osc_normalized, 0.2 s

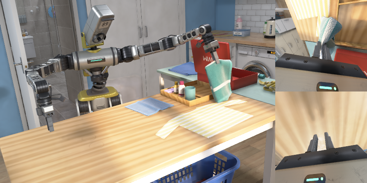R 617 -316 72, 14 4 -99, 95 27 14, 24. L 450 682 241, 34 20 -92, -94 5 -34, 9. Base. Camera 1960 -198 650, -92 23 -32, 26 96 -7

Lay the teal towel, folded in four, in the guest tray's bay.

[0.000, 0.000, 0.000, 0.000, 0.000, 0.000, 0.57, -0.208, -0.056, -0.075, -0.061, 0.028, 0.044, 0.93, 0.000, 0.000, 0.000]
